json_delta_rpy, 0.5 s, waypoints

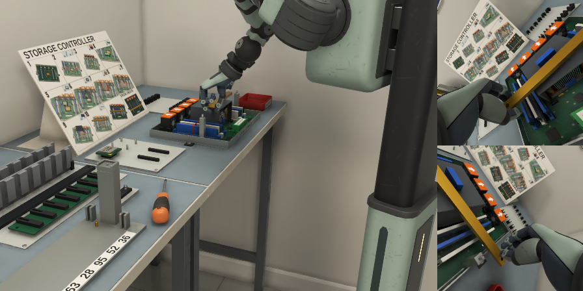R 584 -183 87, 0 0 -100, 86 52 0, 0, tips 13 34 105, 20 46 105, 5 43 105, -8 34 55. L 442 56 87, 0 0 -100, -86 -51 0, 6, tips 13 -27 104, 20 -47 105, 5 -45 105, -8 -34 55. Base. Camera -434 1052 481, 61 -71 -36, -75 -66 2

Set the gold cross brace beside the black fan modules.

{"right": {"grip": 0.39, "thumb": {"thumb_x": -0.1, "thumb_y": -16.7, "thumb_z": 0.0}, "index": {"index_x": 0.0, "index_y": 14.4, "index_z": 0.1}, "middle": {"middle_x": 0.0, "middle_y": 18.2, "middle_z": 0.0}, "ring": {"ring_x": 0.0, "ring_y": 0.3, "ring_z": 0.3}}, "left": {"position": {"x": -0.1, "y": 0.0, "z": 0.0}, "grip": 0.11, "thumb": {"thumb_x": 0.1, "thumb_y": -1.0, "thumb_z": 0.7}, "index": {"index_x": 0.6, "index_y": -3.0, "index_z": 0.6}, "middle": {"middle_x": -0.1, "middle_y": -5.5, "middle_z": -0.2}, "ring": {"ring_x": 0.0, "ring_y": -0.1, "ring_z": 0.3}}}
